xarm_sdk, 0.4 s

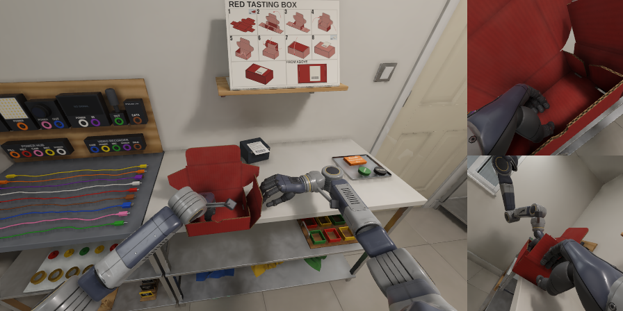R 527 -173 894, -1 70 -72, -1 72 70, 22, tips 15 28 124, 21 65 126, 4 65 125, -12 66 121, -27 68 110. L 533 19 837, 0 -8 -100, -99 13 -1, 27, tips 15 -25 123, 21 -67 125, 4 -67 124, -13 -70 122, -28 -72 109. Base. Head -7 36. Camera 116 -11 1396, 81 -10 -58, -12 -99 0
right.set_servo_cartesian([527.4, -173.2, 894.4, 135.7, 0.1, -179.2])
right.set_gripper_position(192)
right.move_thumb(15.1, 28.4, 124.0)
right.move_index(20.9, 65.1, 125.5)
right.move_middle(4.2, 65.0, 125.1)
right.move_ring(-12.4, 65.8, 121.4)
right.move_little(-27.3, 68.4, 109.5)
left.set_servo_cartesian([533.4, 18.7, 836.8, -179.1, -4.4, -97.5])
left.set_gripper_position(242)
left.move_thumb(14.7, -24.6, 123.4)
left.move_index(21.0, -67.3, 124.9)
left.move_middle(3.9, -66.6, 124.1)
left.move_ring(-12.7, -70.2, 121.6)
left.move_little(-27.5, -71.8, 109.1)
base.move(0.0, 0.0, 0.0)
head.move(-6.9, 35.6)

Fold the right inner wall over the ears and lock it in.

right.set_servo_cartesian([528.2, -120.4, 904.8, 140.7, 0.1, -179.5])
right.set_gripper_position(193)
right.move_thumb(14.5, 28.9, 124.6)
right.move_index(20.9, 65.2, 125.2)
right.move_middle(4.2, 65.8, 124.9)
right.move_little(-27.3, 68.2, 109.5)
left.set_servo_cartesian([533.4, 19.1, 821.6, -179.2, -4.3, -97.4])
left.set_gripper_position(99)
left.move_thumb(15.7, -29.2, 123.9)
left.move_index(21.0, -66.8, 124.9)
left.move_middle(3.8, -68.1, 125.2)
left.move_ring(-12.6, -70.0, 121.8)
left.move_little(-28.0, -71.4, 109.1)
base.move(0.0, -0.1, 0.0)
